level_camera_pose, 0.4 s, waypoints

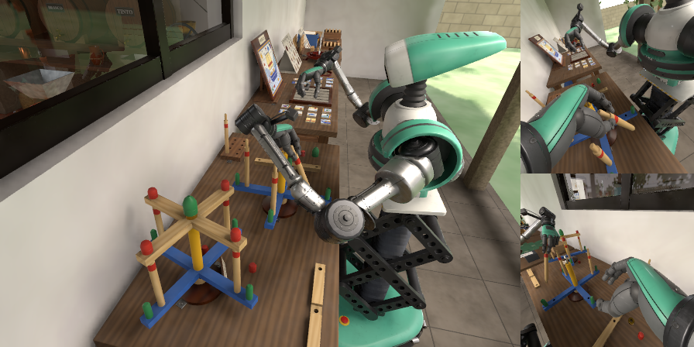R 214 424 1226, -1 73 -68, -97 -18 -18, 38, tips 15 21 124, 24 73 125, 7 73 125, -10 40 66, -21 39 60. L 117 468 804, 46 89 -2, -30 14 -94, 9, tips 16 -35 124, 23 -57 125, 6 -60 125, -10 -43 56, -22 -42 51. Base. Camera 774, 1 56 83, 100 -2 0
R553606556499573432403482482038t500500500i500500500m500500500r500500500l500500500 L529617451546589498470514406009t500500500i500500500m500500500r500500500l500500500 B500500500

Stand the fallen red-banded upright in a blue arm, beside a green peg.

R554606556499573431403482482038 L531614466533594489444510418000t501485495i498507497m500509496
